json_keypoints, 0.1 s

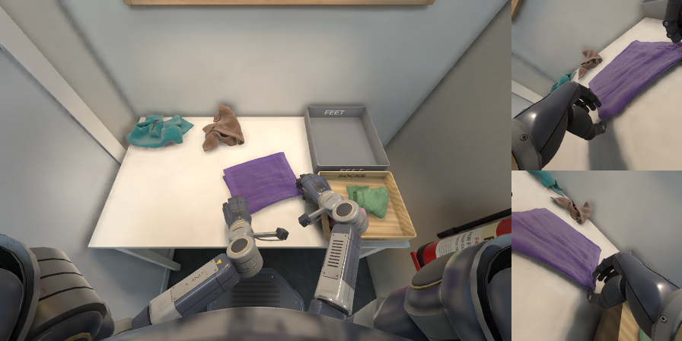R 425 -167 843, 26 9 -96, 91 31 27, 31, tips 15 24 125, 21 70 125, 4 70 125, -13 70 122, -28 72 109. L 348 44 842, 26 6 -96, -94 -21 -27, 31, tips 15 -24 124, 21 -70 126, 4 -69 125, -13 -70 121, -28 -72 109. Base. Head 0 58. Camera 100 0 1508, 53 0 -85, 0 -100 0
{"right": {"points": [393.6, -177.1, 958.4, 401.4, -174.4, 836.0, 447.7, -158.6, 849.9], "thumb": [14.9, 23.8, 124.6], "index": [20.9, 69.7, 125.1], "middle": [3.8, 69.5, 125.3], "ring": [-12.6, 69.8, 121.9], "little": [-27.6, 71.6, 109.1]}, "left": {"points": [316.4, 37.5, 957.6, 324.0, 39.3, 835.2, 371.7, 49.7, 848.9], "thumb": [15.2, -23.7, 123.9], "index": [21.0, -69.6, 125.6], "middle": [4.4, -69.1, 125.0], "ring": [-12.8, -70.1, 121.3], "little": [-27.8, -71.6, 109.3]}, "base": [0.0, 0.0, 0.000], "head": [-0.001, 1.012]}

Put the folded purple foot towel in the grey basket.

{"right": {"points": [395.5, -176.7, 975.4, 398.4, -175.2, 852.7, 446.2, -161.5, 864.7], "thumb": [14.5, 23.9, 124.2], "index": [20.8, 69.8, 125.1], "middle": [3.8, 69.4, 125.4], "ring": [-12.8, 69.5, 122.0], "little": [-27.6, 71.5, 109.0]}, "left": {"points": [318.8, 41.6, 974.6, 321.8, 42.5, 852.0, 370.5, 49.4, 863.7], "thumb": [15.2, -23.8, 123.9], "index": [21.2, -70.3, 124.8], "ring": [-12.8, -70.2, 121.3], "little": [-28.1, -71.5, 109.6]}, "base": [-0.1, -0.1, 0.000]}
